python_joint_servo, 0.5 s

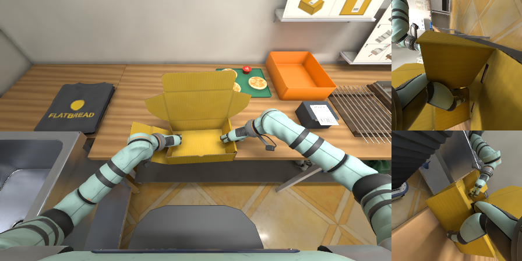R joints 30 46 -40 101 94 -66 -44, 435 -153 853, 27 3 -96, -6 100 1, 27, tips 13 26 104, 18 66 106, 4 65 105. L joints 15 28 -34 108 43 -54 -40, 453 91 847, 66 7 -75, -11 99 0, 0, tips 15 -34 103, 18 -43 106, 3 -41 104. Torso joints 308. Base. Head 0 52. Camera 96 -2 1426, 57 0 -82, 0 -100 0
right.servo_j([0.521, 0.809, -0.694, 1.755, 1.633, -1.159, -0.774])
right.gripper.move(0.027)
right.move_thumb(0.013, 0.026, 0.104)
right.move_index(0.018, 0.066, 0.106)
right.move_middle(0.004, 0.065, 0.105)
left.servo_j([0.262, 0.488, -0.595, 1.892, 0.752, -0.950, -0.702])
left.gripper.move(0.000)
left.move_thumb(0.015, -0.034, 0.103)
left.move_index(0.018, -0.043, 0.106)
left.move_middle(0.003, -0.041, 0.104)
torso.move(0.308)
base.move(0.000, 0.000, 0.000)
head.move(-0.002, 0.906)

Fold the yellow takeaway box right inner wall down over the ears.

right.servo_j([0.527, 0.814, -0.693, 1.761, 1.638, -1.165, -0.766])
right.gripper.move(0.023)
right.move_thumb(0.013, 0.031, 0.104)
right.move_index(0.018, 0.066, 0.105)
right.move_middle(0.003, 0.065, 0.105)
left.servo_j([0.245, 0.488, -0.603, 1.867, 0.718, -0.876, -0.752])
left.move_thumb(0.018, -0.066, 0.083)
left.move_index(0.014, -0.018, 0.091)
left.move_middle(0.005, -0.031, 0.098)
